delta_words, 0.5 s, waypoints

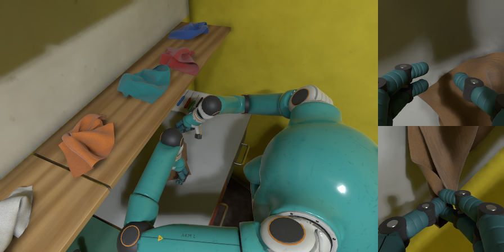R -89 710 669, -56 79 25, -80 -44 -40, 0, tips 0 -4 145, 12 6 147, -12 4 147. L -117 763 476, -10 99 4, -90 -11 41, 29, tips 0 24 145, 12 -23 147, -12 -23 147. Base. Camera 1659, -5 71 70, 100 7 0

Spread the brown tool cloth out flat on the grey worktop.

R right 0 tipaway 0t500525484i500481490m500480489 L right 19 down 16 away 52 tipnear 2 tipright 4 open 1t500500500i500499500m500499500 B500500500
